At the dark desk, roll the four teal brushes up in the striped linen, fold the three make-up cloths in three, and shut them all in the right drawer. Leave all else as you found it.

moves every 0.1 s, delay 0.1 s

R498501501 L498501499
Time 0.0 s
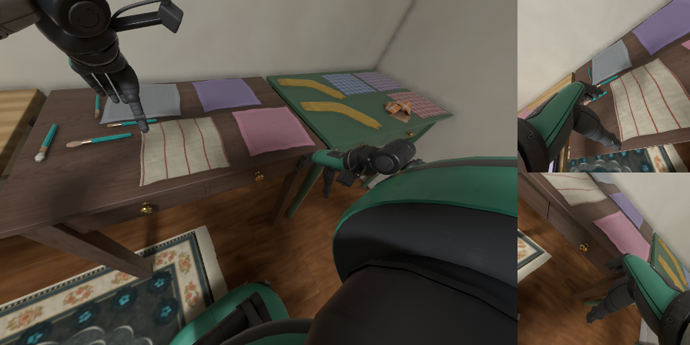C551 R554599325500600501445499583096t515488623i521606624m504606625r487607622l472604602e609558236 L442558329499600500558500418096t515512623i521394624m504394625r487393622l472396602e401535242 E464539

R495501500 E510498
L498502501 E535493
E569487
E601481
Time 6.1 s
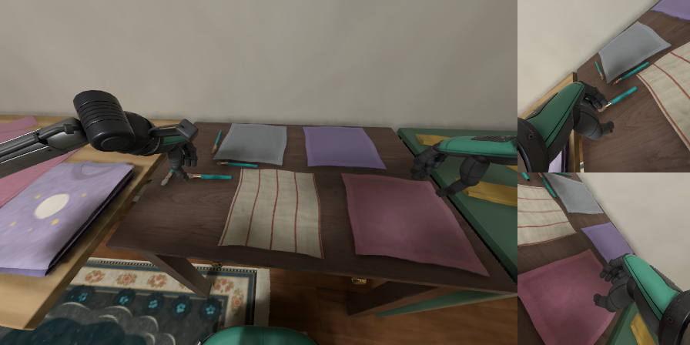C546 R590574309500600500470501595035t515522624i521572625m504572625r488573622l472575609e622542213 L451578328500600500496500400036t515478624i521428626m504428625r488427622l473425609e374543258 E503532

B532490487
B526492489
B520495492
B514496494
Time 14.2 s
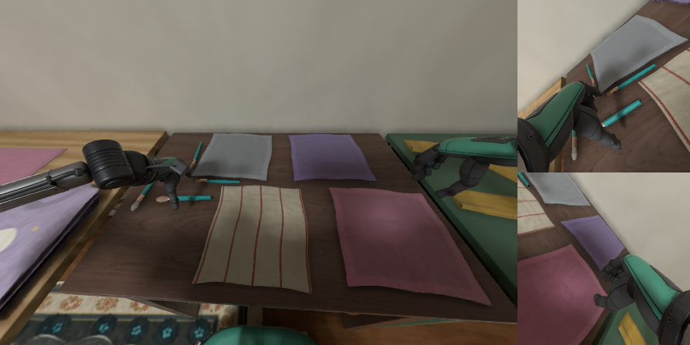C546 R590574309500600500470500595035t515522624i521572625m504572625r488573622l472575609e622543213 L442595325500600501498501400071t515512623i515396624m506456574r490461569l479462562e371544249 E503532

L498505501t500485501i500511501
L497507501t500488497i500513495r500500499
L496508501t500490492i500512490
L495508501t500488484i500513483
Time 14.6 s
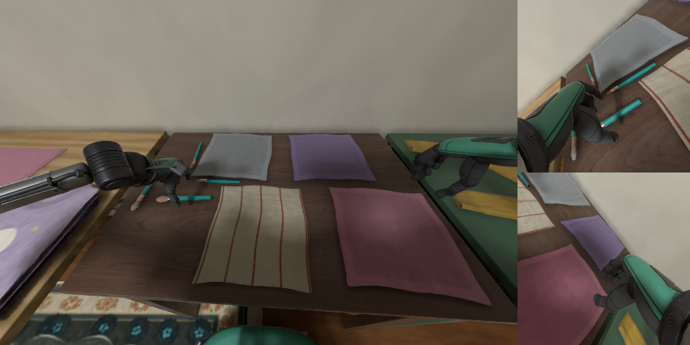C546 R590574309500600500470500595035t515522624i521572625m504572625r488573622l472575609e622543213 L442596325500600501498501400050t515497624i515409625m506456574r490460566l479461560e370544249 E503532

L495508501t501490485i501511487
L496507501499499500500t501490490i501510493
L497506501t501489496i501510498
L498505501t501490499i501505500
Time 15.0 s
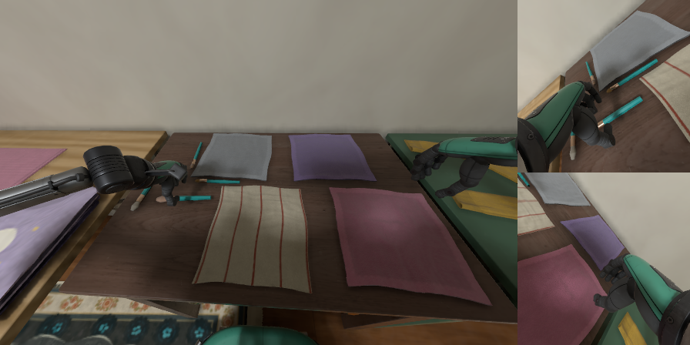C546 R590574309500600500470500595035t515522624i521572625m504572625r488573622l472575609e622543213 L440598325500600501499501400029t516484608i516425608m506456574r490460566l479461560e370544248 E503532

Lt500497499i501505499
Li500502500
Lt500501500i500502500
Lt500498500
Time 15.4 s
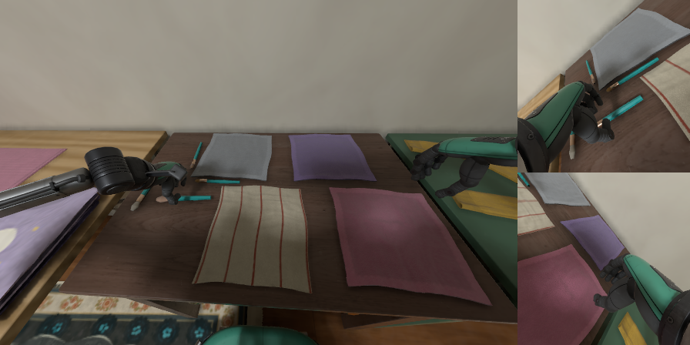C546 R590574309500600500470500595035t515522624i521572625m504572625r488573622l472575609e622543213 L440598325500600500499500400018t517477606i517432608m506456574r490460566l479461560e370544248 E503532

Lt500500499i500502500
Lt500497499i501504499m500500498r500500498l500500498
Lt501500500i500501500m500501500r499500500l499500500
Lt500497500i500502499m500500499r500500499l500500499
Lt500499501i499498500m500500501r500500501l500500501
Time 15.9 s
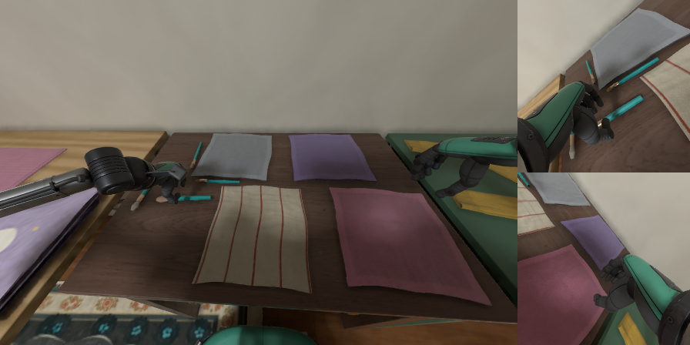C546 R590574309500600500470500595035t515522624i521572625m504572625r488573622l472575609e622543213 L440598325500600500499500400014t517474606i517434607m506457573r490460565l478461559e370544248 E503532

Li500498500
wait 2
L499506501
L499509501
L499514501500499500500
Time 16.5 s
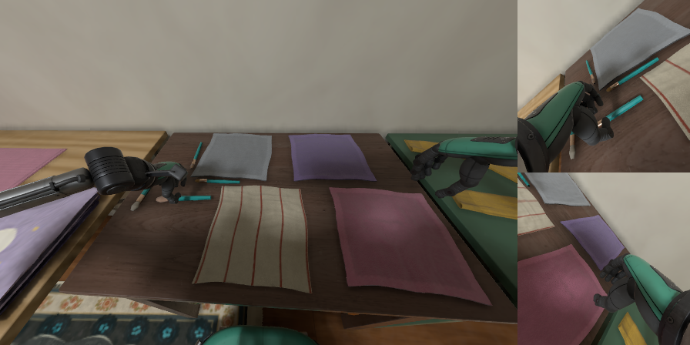C546 R590574309500600500470500595035t515522624i521572625m504572625r488573622l472575609e622543213 L440599325500600500499500400015t517474607i517432608m506456574r490460566l478461559e370544248 E503532

L500517501
L500518501500499500500
L500516501
L499513501499499500500
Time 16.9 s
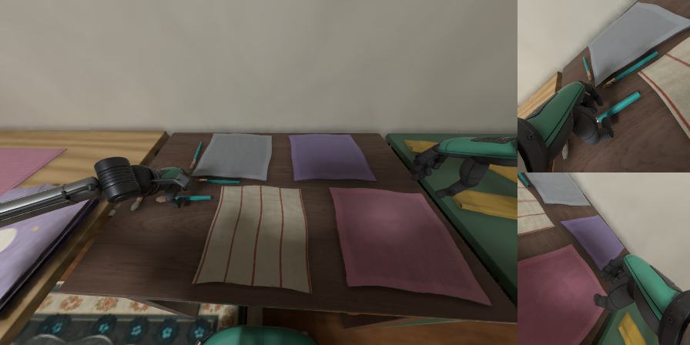C546 R590574309500600500470500595035t515522624i521572625m504572625r488573622l472575609e622543213 L440604325500600501500501400015t517474607i517432608m506456574r490460566l478461559e371546248 E503532

L499511501
hold
L499504501
hold
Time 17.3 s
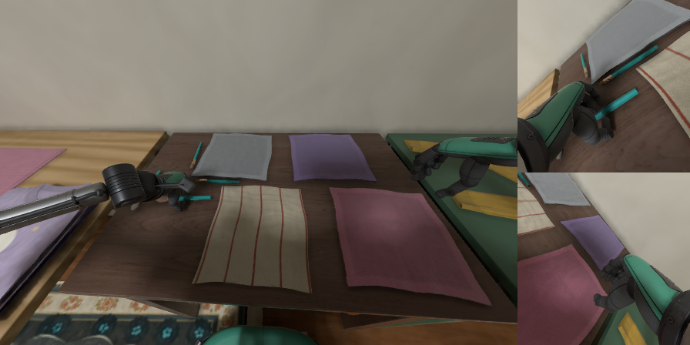C546 R590574309500600500470500595035t515522624i521572625m504572625r488573622l472575609e622543213 L440608325500600500501500400015t517474607i517432608m506456574r490460566l478461559e371547249 E503532

hold
L499504501
L499506501
hold
hold
